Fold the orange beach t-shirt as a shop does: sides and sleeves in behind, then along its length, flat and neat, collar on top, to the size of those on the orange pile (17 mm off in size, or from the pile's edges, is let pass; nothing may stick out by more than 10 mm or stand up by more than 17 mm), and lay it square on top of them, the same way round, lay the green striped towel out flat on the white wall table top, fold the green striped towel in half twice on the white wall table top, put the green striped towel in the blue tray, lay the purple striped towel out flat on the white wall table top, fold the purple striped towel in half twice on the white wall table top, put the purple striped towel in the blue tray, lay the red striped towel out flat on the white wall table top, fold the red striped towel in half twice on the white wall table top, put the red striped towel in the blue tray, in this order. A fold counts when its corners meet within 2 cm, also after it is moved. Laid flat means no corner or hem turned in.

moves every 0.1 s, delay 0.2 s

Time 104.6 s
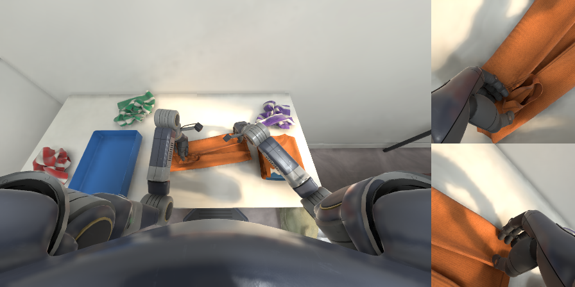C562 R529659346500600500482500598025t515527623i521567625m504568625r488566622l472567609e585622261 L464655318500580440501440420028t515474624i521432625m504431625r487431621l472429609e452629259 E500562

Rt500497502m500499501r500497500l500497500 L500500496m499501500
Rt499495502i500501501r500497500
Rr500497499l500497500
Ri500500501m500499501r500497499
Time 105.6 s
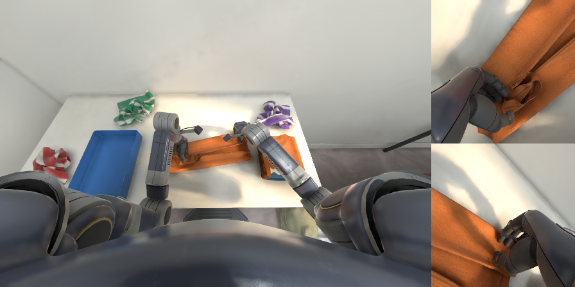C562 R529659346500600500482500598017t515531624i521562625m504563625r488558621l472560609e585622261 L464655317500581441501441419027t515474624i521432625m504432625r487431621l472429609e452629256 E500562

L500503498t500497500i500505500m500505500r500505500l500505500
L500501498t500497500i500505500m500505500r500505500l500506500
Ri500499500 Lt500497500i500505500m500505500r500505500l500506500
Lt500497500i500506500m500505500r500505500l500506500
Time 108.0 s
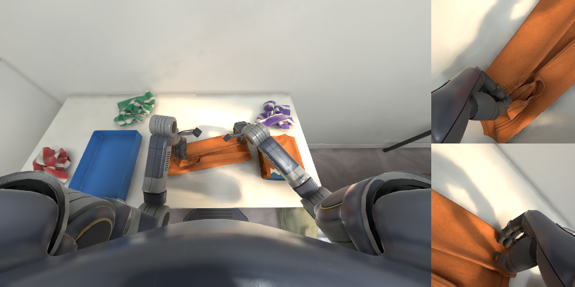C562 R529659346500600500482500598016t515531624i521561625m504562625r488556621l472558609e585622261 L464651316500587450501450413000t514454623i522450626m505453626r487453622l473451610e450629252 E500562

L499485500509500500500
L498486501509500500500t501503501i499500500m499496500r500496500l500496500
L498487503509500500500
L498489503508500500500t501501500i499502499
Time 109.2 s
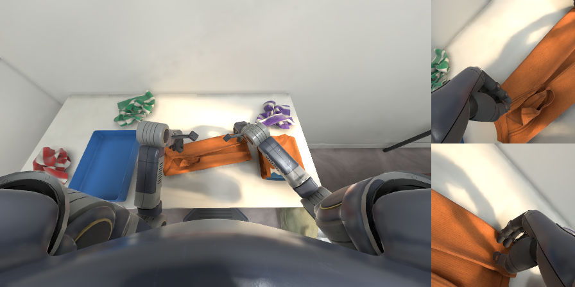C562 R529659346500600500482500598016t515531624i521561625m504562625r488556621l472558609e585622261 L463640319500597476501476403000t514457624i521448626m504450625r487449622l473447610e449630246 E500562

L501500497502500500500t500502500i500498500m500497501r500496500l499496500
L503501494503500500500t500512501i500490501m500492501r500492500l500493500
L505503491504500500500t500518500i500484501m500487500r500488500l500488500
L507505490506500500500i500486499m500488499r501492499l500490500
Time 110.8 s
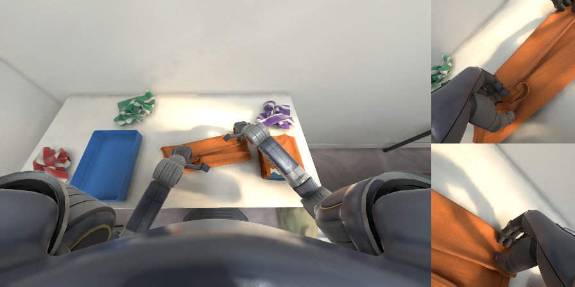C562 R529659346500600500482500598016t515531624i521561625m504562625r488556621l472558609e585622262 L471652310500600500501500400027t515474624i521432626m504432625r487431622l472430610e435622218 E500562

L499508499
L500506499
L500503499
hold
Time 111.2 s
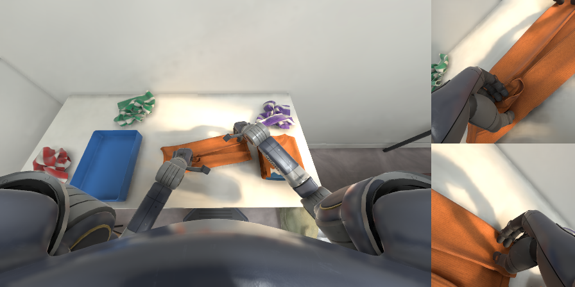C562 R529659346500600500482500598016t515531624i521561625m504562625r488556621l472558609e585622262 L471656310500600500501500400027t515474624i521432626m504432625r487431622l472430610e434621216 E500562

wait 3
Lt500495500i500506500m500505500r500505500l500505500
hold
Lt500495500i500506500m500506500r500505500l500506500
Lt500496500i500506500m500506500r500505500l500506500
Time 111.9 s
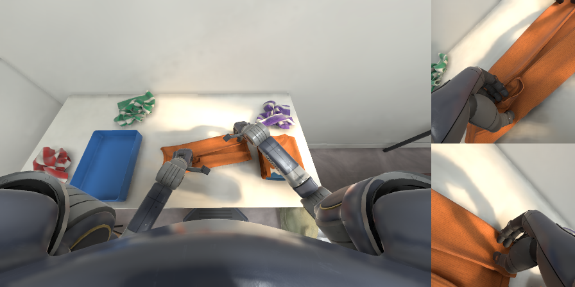C562 R529659346500600500482500598016t515531624i521561625m504562625r488556621l472558609e585622262 L471657310500600500501500400025t515473624i521433626m504433626r487433622l472431610e434621216 E500562

Lt500496500i500506500m500506500r500505500l500506500
Lt500496500i500506500m500506500r500505500l500506500
Lt500495500i500506500m500506500r500505500l501506500
Lt500495500i500507500m500506500r500505500l501506500
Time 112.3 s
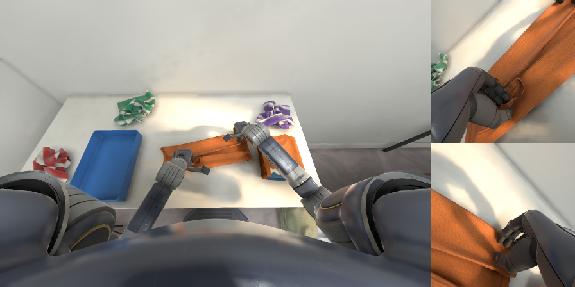C562 R529659346500600500482500598016t515531624i521561625m504562625r488556621l472558609e585622262 L471657310500600500501500400011t515467624i521442626m504441626r487440622l472439610e434621216 E500562

Lt500495500i500507499m500506500r500505500l500506499
Lt500495500i500506499m500506500r500505500l500506499
Lt500494500r500505500
Lt500492499m500503499r500506500
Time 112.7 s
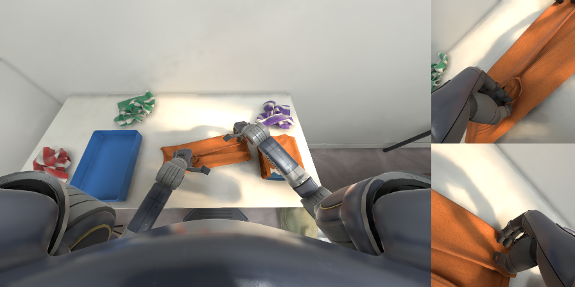C562 R529659346500600500482500598016t515531624i521561625m504562625r488556621l472558609e585622262 L471657310500600500501500400000t515462625i521448626m504449626r487446622l472447609e434621216 E500562

Lt500490497i499505498m501504498
Lt502476490i498513495m501508496
Lt504464482i498521491m501511494
Lt505461478i498523489m501512493
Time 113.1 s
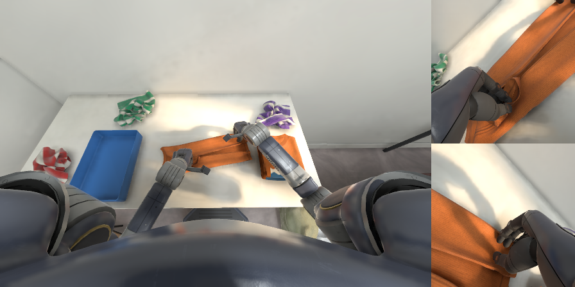C562 R529659346500600500482500598016t515531624i521561625m504562625r488556621l472558609e585622262 L471657310500600500501500400000t515461626i521448626m504451626r487452622l472451609e434621216 E500562

hold
hold
hold
hold
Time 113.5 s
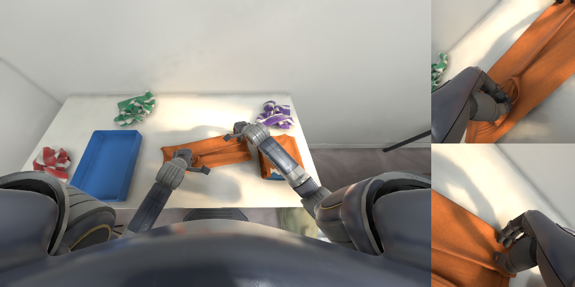C562 R529659346500600500482500598016t515531624i521561625m504562625r488556621l472558609e585622262 L471657310500600500501500400000t515458625i521450626m506452626r487453622l472451609e434621216 E500562

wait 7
L500497500
L500494500
L499491500
L499488500
L499487500
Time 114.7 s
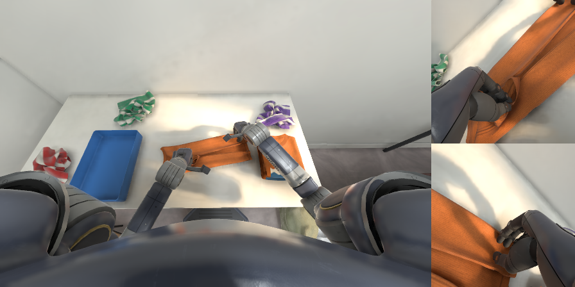C562 R529659346500600500482500598016t515531624i521561625m504562625r488556621l472558609e585622262 L471656310500600500501500400000t515458625i522450626m505452626r487453622l472451609e435621216 E500562

L499486501
L498486503
L497486504
L498487505
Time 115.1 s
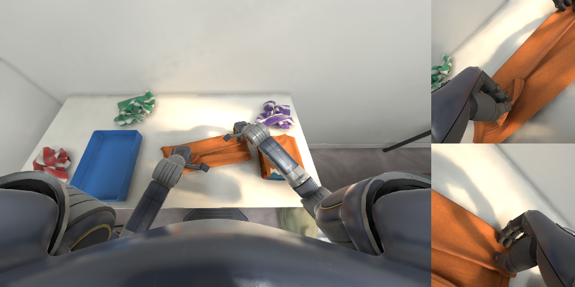C562 R529659346500600500482500598016t515531624i521561625m504562625r488556621l472558609e585622262 L471650311500600500501500400000t515458625i522450626m505452626r487453622l472451609e436622218 E500562

L499488505
L498491504
L498494503
hold
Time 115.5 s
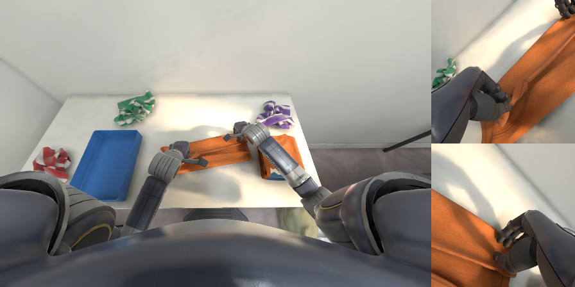C562 R529659346500600500482500598016t515531624i521561625m504562625r488556621l472558609e585622262 L470645313500600500501500400000t515458625i522450626m505452626r487453622l472451609e438624222 E500562

L500499500
hold
hold
hold
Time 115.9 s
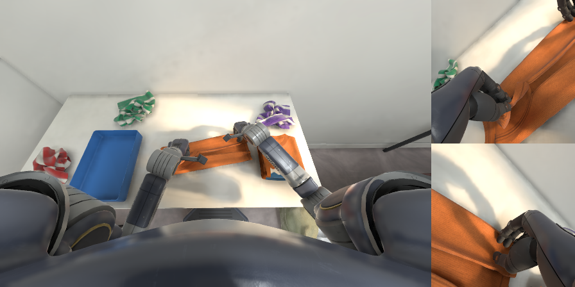C562 R529659346500600500482500598016t515531624i521561625m504561625r488556621l472558609e585622262 L469643314500600500501500400000t515458625i522450626m505452626r487453622l472451609e439625224 E500562

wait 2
L499496500
L498491502
L498487505
L497484508
L496482510
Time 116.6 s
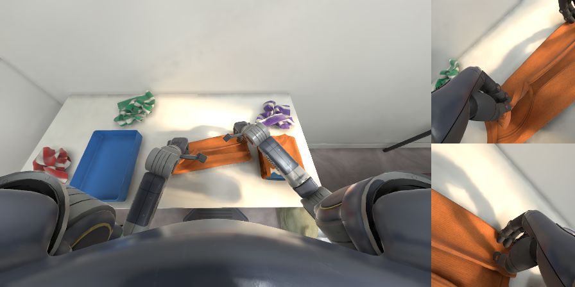C562 R529659346500600500482500598016t515531624i521561625m504562625r488556621l472558609e585622262 L469641315500600500501500400000t515458625i522450626m505452626r487453622l472451609e439625225 E500562

L496483512
L495484515
L495485517
L495487518
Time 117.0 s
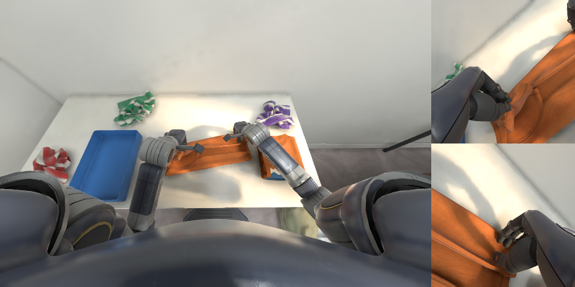C562 R529659346500600500482500598016t515531624i521561625m504561625r488556621l472558609e585622262 L467634320500600500501500400000t515458625i522450626m505452626r487453622l472451609e444628234 E500562

L495489520
L495492521
L495495521
L495498521
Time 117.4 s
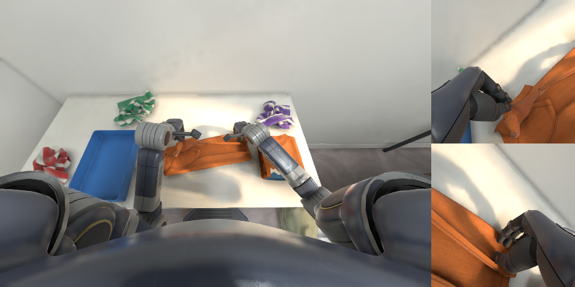C562 R529659346500600500482500598016t515531624i521561625m504561625r488556621l472558609e585622262 L465628329500600500501500400000t515458625i522450626m505452626r487453622l472451609e449630247 E500562

L494499521
L494499522
L495500522
L495500521
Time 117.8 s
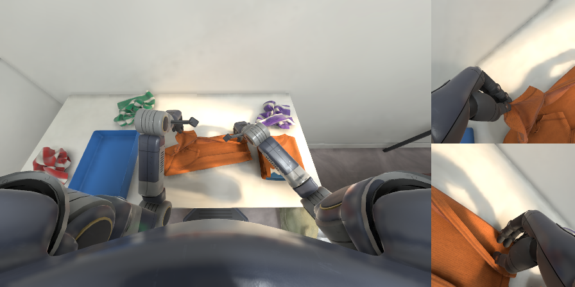C562 R529659346500600500482500598016t515531624i521561625m504561625r488556621l472558609e585622261 L463628338500600500501500400000t515458625i522450626m505452626r487453622l472451609e451629256 E500562

L495500521
L495502521
Rt499500500 L495506521
L495508520
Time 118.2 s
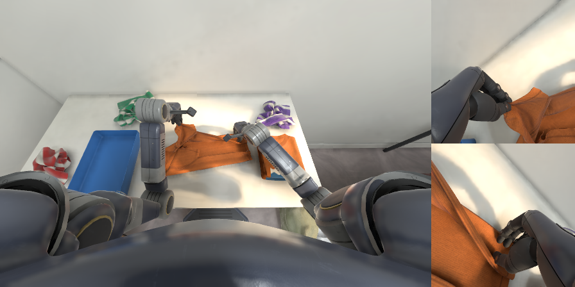C562 R529659346500600500482500598015t516531624i521561625m504561625r488556621l472558609e585622261 L461628348500600500501500400000t515458625i522450626m505452626r487453622l472451609e453628264 E500562

L495510519
L495511519
L495511518e504498507
L496511515
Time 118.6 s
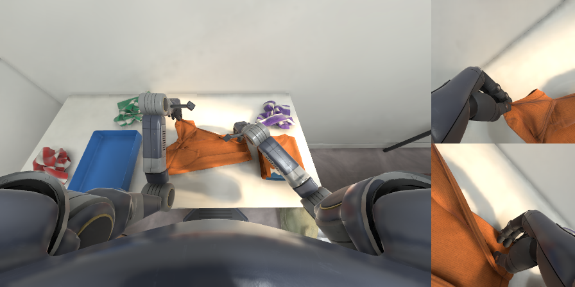C562 R529659346500600500482500598015t515531624i521561625m504561625r488556621l472558609e585622261 L459632357500600500501500400000t515458625i522450626m505452626r487453622l472451609e453626269 E500562

L497512512
L497510509
L498507507
hold
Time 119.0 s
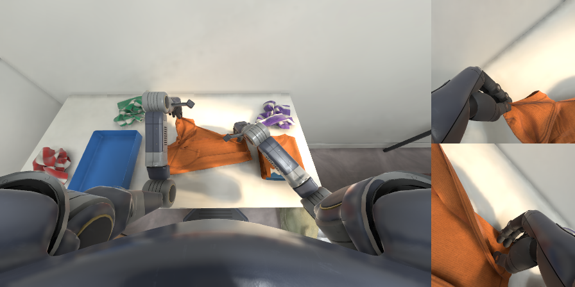C562 R529659346500600500482500598015t515531624i521561625m504561625r488556621l472558609e585622261 L457638364500600500501500400000t515458625i522450626m505452626r487453622l472451609e454626271 E500562

L499500500
hold
hold
hold
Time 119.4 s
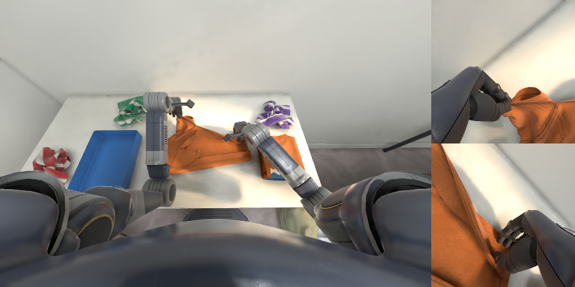C562 R529659346500600500482500598015t515531624i521561625m504561625r488556621l472558609e585622261 L457639366500600500501500400000t515458625i522450626m505452626r487453622l472451609e454625272 E500562

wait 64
L501504497
L503508495501500500500
L504512493503500500500
L504514491503500500500
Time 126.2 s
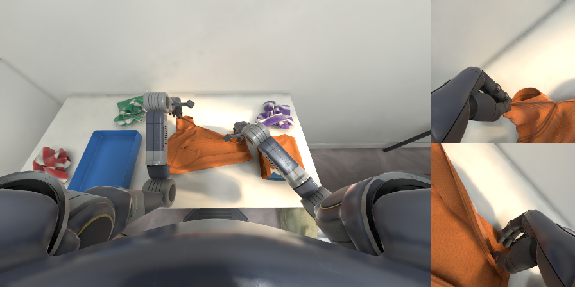C562 R529659346500600500482500598015t515531624i521561625m504561625r488556621l472558609e585622261 L457640365500600500501500400000t515458625i522450626m505452626r487453622l472451609e454626271 E500562

L505511487504500500500
L506506484505500500500
L505501481506500500500
L505498479506500500500
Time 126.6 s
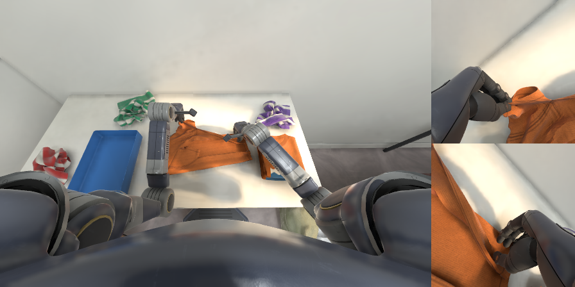C562 R529659346500600500482500598015t515531624i521561625m504561625r488556621l472558609e585622261 L459645362500600504501504400000t515458625i522450626m505452626r487453622l472451609e453628263 E500562

L505497477507500500500
L504497476507500500500
L503498476507500500500
L504500476507500500500
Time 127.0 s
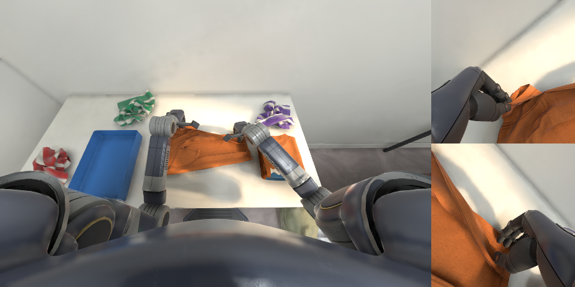C562 R529659346500600500482500598015t515531624i521561625m504561625r488556621l472558609e585622261 L461645353500599514501514401000t515458625i522450626m505452626r487453622l472451609e450630250 E500562

L505501477508499500500
L505503477508497500500
L505504477507497500500
L505505478507496500500
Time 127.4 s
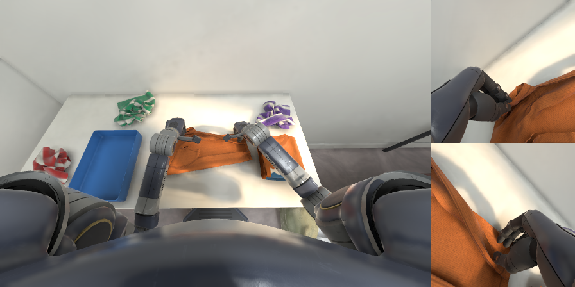C562 R529659346500600500482500598015t515531624i521561625m504561625r488556621l472558609e585622261 L463645344499597525502525403000t515458625i522450625m505452626r487453622l472451609e445628234 E500562

L504505478508496501500
L504506478508497501500
L505508479508497500500
L505510479508497500500
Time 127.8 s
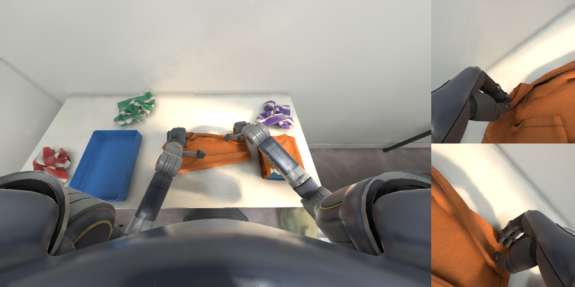C562 R529659346500600500482500598015t515531624i521561625m504561625r488556621l472558609e585622262 L465646335497593536507536407000t515458625i522450626m505452626r487453622l472451609e439624220 E500562

L505510480508497501500
L505510480507497501500e500487480
L504510482506498501500
L503508484505498501500
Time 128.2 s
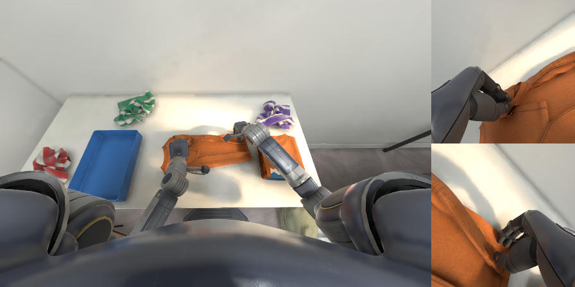C562 R529659346500600500482500598015t515531624i521561625m504561625r488556621l472558609e585622262 L467650326494588547510547412000t515458625i522450626m505452626r487453622l472451609e438617208 E500562

L502507487504498500500
L502505491
L501502496501500500500
hold
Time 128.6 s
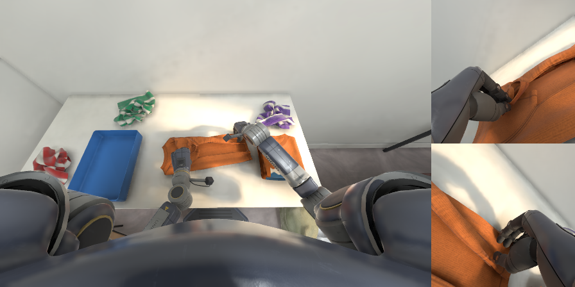C562 R529659346500600500482500598015t515531624i521561625m504561625r488556621l472558609e585622262 L469654320492584553513554416000t515458624i522450626m505452626r487453622l472451609e437613203 E500562

L499500499
hold
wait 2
L500499498
L500500496
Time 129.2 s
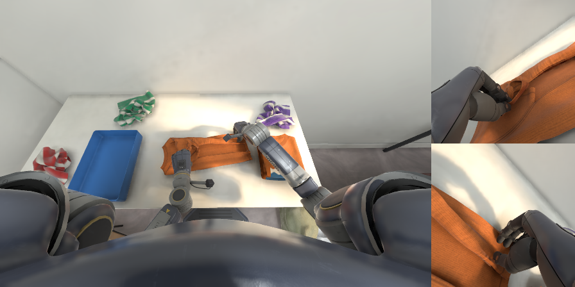C562 R529659346500600500482500598015t515531624i521561625m504561625r488556621l472558609e585622262 L469655319492584554513554417000t515458624i522450626m505452626r487453622l472451609e437613202 E500562

L501500495499500500500
L501500494
L501500492499500500500
L501501491499500500500
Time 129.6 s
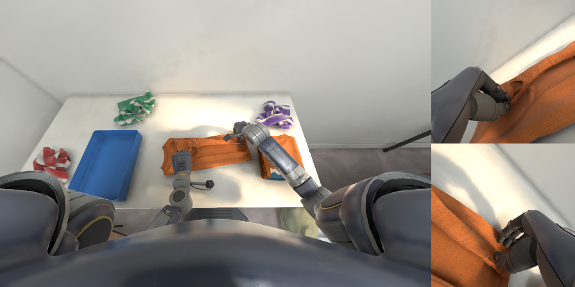C562 R529659346500600500482500598015t515531624i521561625m504561625r488556621l472558609e585622262 L469655317492585553513553416000t515458624i522450626m505452626r487453622l472451609e436612202 E500562

L501501492499500500500
L501500492499500500500
L501500492498500499500
L501500493
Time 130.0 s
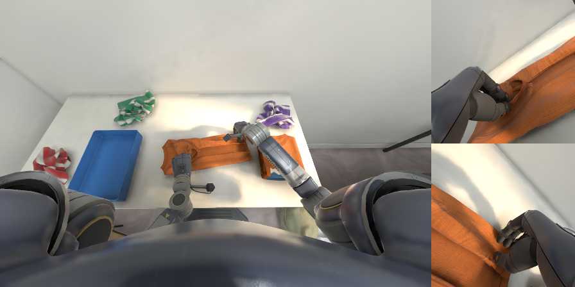C562 R529659346500600500482500598015t515531624i521561625m504561625r488556621l472558609e585622262 L469655314492585551513552415000t515458624i522450626m505452626r487453622l472451609e436611200 E500562

L500500494499500500500
L500500496
hold
L501500499
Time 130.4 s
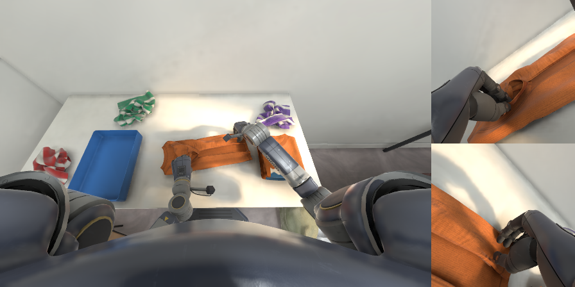C562 R529659346500600500482500598015t515531624i521561625m504561625r488556621l472558609e585622262 L470656311492587549513550414000t515458624i522450626m505452626r487453622l472451609e435609198 E500562

L500500499
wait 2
L501499497t505464479
L501497495t503475487i498510495m499504496r500495500l499496501
L501496493t501497496i500497499m499491499r500490500l499488501
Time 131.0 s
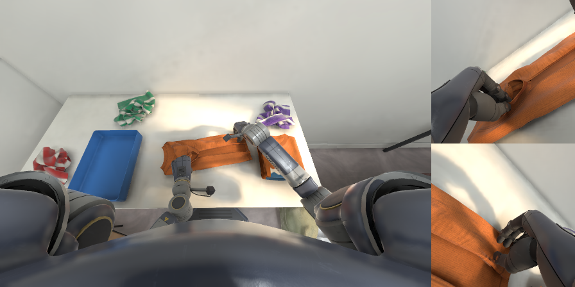C562 R529659346500600500482500598015t515531624i521561625m504561625r488556621l472558609e585622262 L470656311492587549513550414000t515458624i522450626m505452626r487453622l472451609e435609198 E500562

L501495491t500513500i500486500m499487500r500479502l499485501
R500499499 L502495489499500500500t501517501i500483501m500483501r500485500l501486500
R500498499 L502495489498500500500t501517502i499487500
R500496499 L502494488497500499500t500507501i499496500m500494500r500498499l501496499
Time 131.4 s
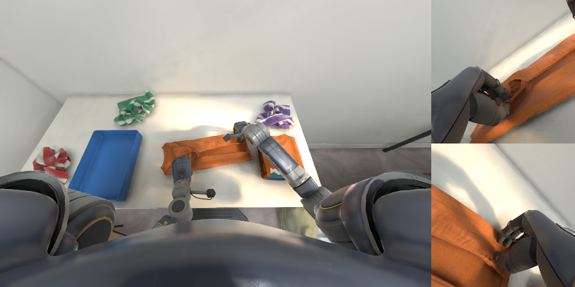C562 R529659346500600500482500598015t515531624i521561625m504561625r488556621l472558609e585622262 L470654308493587549513550414007t515463623i522441625m504442625r487438623l471437610e434607196 E500562

R500495499 L501494488497500499500t500501500i500501499m500499500
R499494500 L501494488496500500500
R499493500t500497500i500504500m500504500r500510500l500509500 L502494489496500500500
R500492499t500493500i500508500m500508500r500509500l500511500 L502493490496500499500
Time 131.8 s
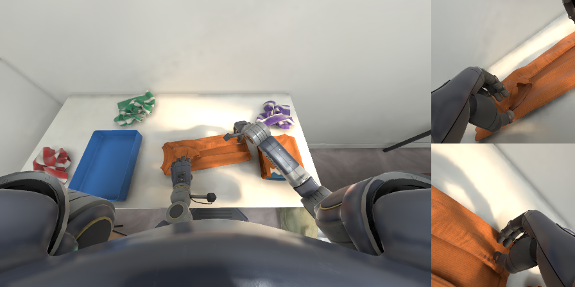C562 R529658346500600500482500598015t515531624i521561625m504561625r488556621l472558609e585621262 L471652303493589545513546412025t515473624i521433625m504433625r487433622l472432609e433604193 E500562

R501492498r500510500e504497503 L502494490495501499500
R502491498r500506500l500506500 L502493490495501499500
R503491498 L502493490496501499500
R503491497 L502493491495502499500
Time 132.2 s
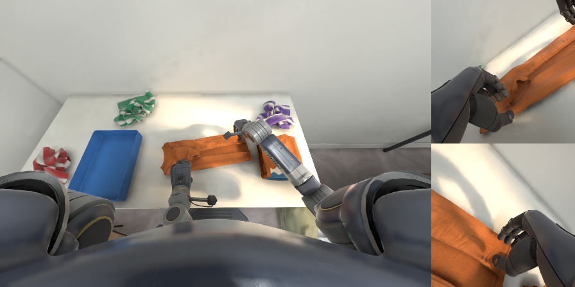C562 R529655346500600500482500598029t515525624i521569625m504569625r488567621l472569609e586621263 L472649298495592539513539409024t515473624i521434625m504433626r487433622l472432609e433600191 E500562

R503489497 L502493491494503500500e501493494
R505488496 L501492491495503500500e500494495
R506488496 L501492492495503499500e497496497
R506487495 L502493492494504499500e495497499
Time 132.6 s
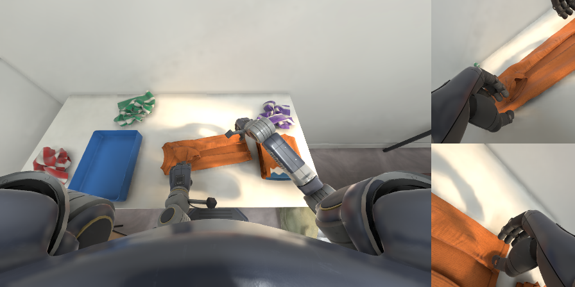C562 R531650345500600500482500598030t515524624i521569625m504569625r488569621l472571609e587620264 L473646294496595532510532406024t515473624i521434625m504433626r487433622l472432609e433598189 E500562

R506486495 L502492493494504500500
R506487495 L502493493494504500500
R505488495 L502493494494504500500
R504491496 L502495495496503500500
